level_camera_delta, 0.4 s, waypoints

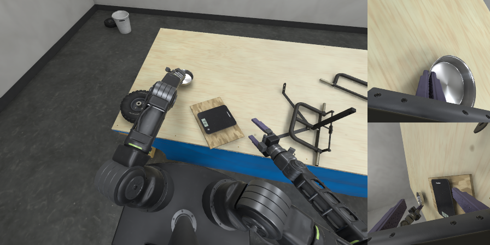R 368 685 338, -24 40 88, 15 91 -38, 110. L -58 794 800, -11 77 62, 77 -33 54, 4. Camera 846, 0 87 48, 100 0 0

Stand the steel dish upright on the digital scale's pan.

R500500500 L501469501501500499496
